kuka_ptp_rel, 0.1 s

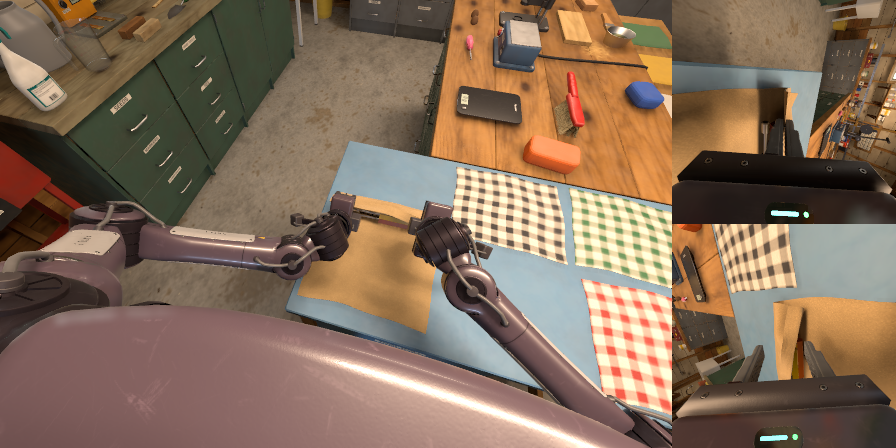R joints 13 33 -51 119 16 -77 -47, 498 -94 968, 66 -1 -75, -75 1 -66, 57. L joints 39 43 -89 111 35 -63 -33, 519 96 937, 81 -1 -58, 58 -1 81, 2. Torso joints 822. Base. Camera 120 18 1518, 50 14 -86, 27 -96 0

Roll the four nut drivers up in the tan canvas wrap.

R: PTP_REL {A1 -1.01, A2 -5.72, A3 5.20, A4 -1.40, A5 -3.37, A6 -4.21, A7 -3.80}
R: GRIP(68.4)
L: PTP_REL {A1 -0.02, A2 -0.04, A3 0.05, A4 -0.05, A5 -0.08, A6 0.00, A7 0.03}
L: GRIP(0.2)
